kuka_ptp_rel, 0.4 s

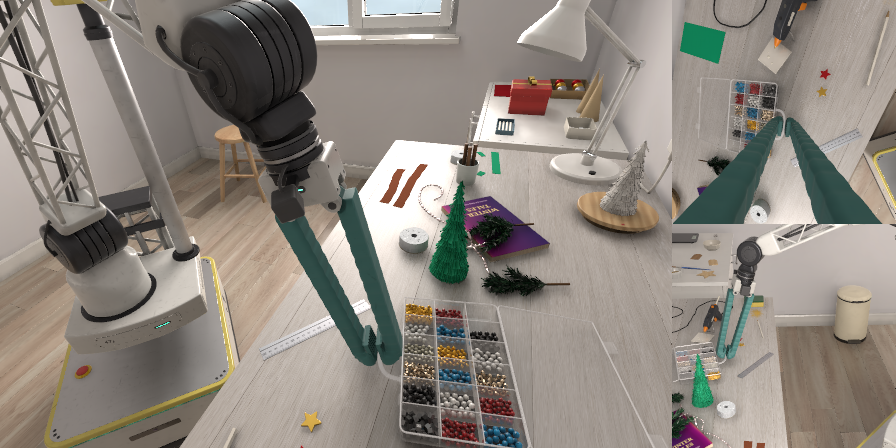R joints -35 18 98 8 49 62, 735 519 47, 15 23 -96, -51 -81 -27, 4. Torso joints 102. Camera 1033 367 499, -77 27 -57, 37 92 -7

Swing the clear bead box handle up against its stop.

PTP_REL {A1 -0.29, A2 0.29, A3 -2.42, A4 -0.34, A5 2.07, A6 0.72}
GRIP(4.8)
